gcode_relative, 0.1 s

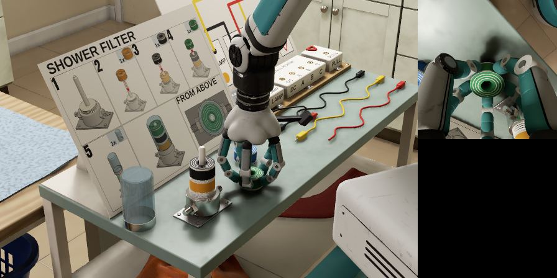R 666 62 30, 0 0 -100, -29 96 0, 39, tips 0 -27 146, 25 -8 146, 17 22 146, -16 23 146, -26 -8 146. Camera -340 563 730, 81 -33 -49, -38 -92 -1

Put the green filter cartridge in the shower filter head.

G91 G1 X-0.8 Y2.1 Z21.4 A0.0 B0.0 C0.0 S24.4
M100 (thumb) 0.0 1.2 -0.1
M100 (index) -2.2 0.9 -1.1
M100 (middle) -1.9 -2.2 -1.1
M100 (ring) 1.1 -2.1 -1.2
M100 (little) 2.0 0.2 -2.1
